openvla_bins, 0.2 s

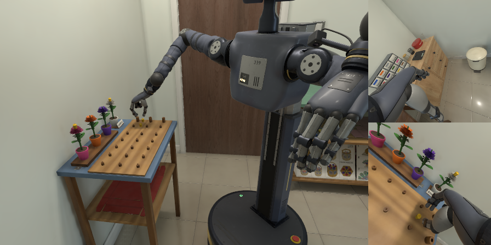R -247 -46 1307, 1 90 43, -100 -2 7, 26, tips 15 26 124, 24 68 125, 6 67 125, -10 40 66, -22 39 59. L 235 44 415, 5 90 43, 85 -26 46, 96, tips 15 12 123, 21 -106 124, 4 -106 125, -13 -107 122, -28 -104 102. Base. Camera 588, -5 -90 -43

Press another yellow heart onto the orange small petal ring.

128 140 134 128 128 128 71 128 128 128 128 128 128 128 128 128 128 128 128 128 128 128 128 128 128 128 128 128 255 128 128 128 128 128 128 128 128 128 128 128 128 128 128 128 128 128 128
